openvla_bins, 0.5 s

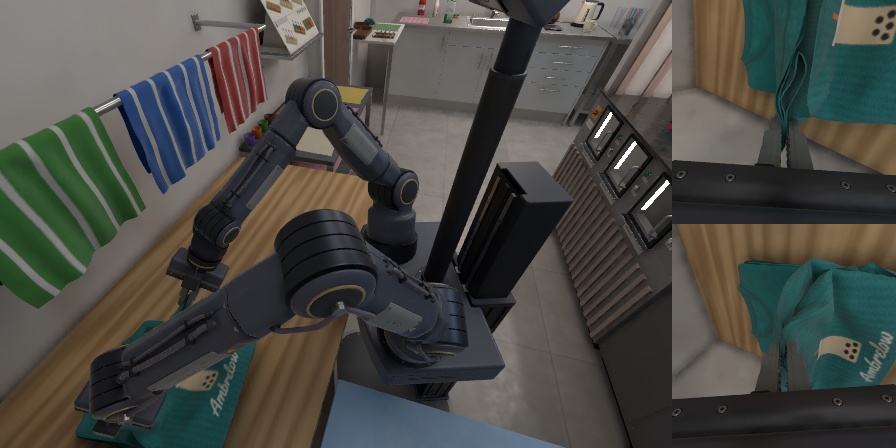R -342 174 705, -48 78 41, 88 42 23, 6. L -374 331 543, -46 59 66, 88 42 23, 5. Base. Camera 1650, 0 -72 -69

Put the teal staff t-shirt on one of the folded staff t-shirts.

94 152 158 126 130 126 0 94 151 157 127 131 126 1 128 128 128
